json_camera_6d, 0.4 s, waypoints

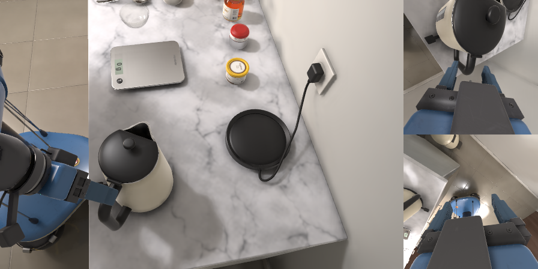R -324 329 385, -3 44 90, -57 73 -38, 94. L -192 105 525, 42 38 82, 86 10 -49, 58. Camera 1645, 3 -44 -90
{"right": {"position": [-0.324, 0.329, 0.385], "rotation": [0.818, 0.527, -0.229, -0.574, 0.726, -0.379], "gripper": 0.094}, "left": {"position": [-0.192, 0.105, 0.525], "rotation": [0.273, -0.918, 0.287, 0.864, 0.102, -0.493], "gripper": 0.058}}

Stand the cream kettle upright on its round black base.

{"right": {"position": [-0.323, 0.329, 0.385], "rotation": [0.819, 0.527, -0.229, -0.574, 0.726, -0.379], "gripper": 0.094}, "left": {"position": [-0.162, 0.132, 0.585], "rotation": [0.274, -0.918, 0.287, 0.864, 0.104, -0.493], "gripper": 0.058}}
